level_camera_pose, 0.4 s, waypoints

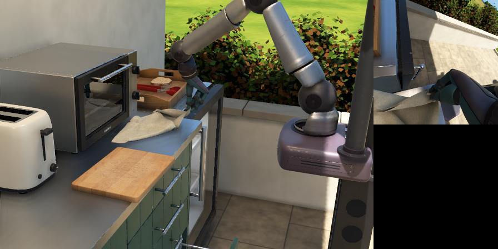R 33 567 1709, -23 97 -6, 84 23 50, 0, tips 16 41 126, 25 52 126, 6 50 127, -10 43 56, -22 41 51. Camera 1535, 1 35 94, 100 -3 0
R508642677477597494584523550000t500500500i500500500m500500500r500500500l500500500

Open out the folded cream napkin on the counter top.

R514651680470595491591531528000t501517495i498492497m499493496r500499501l500500501
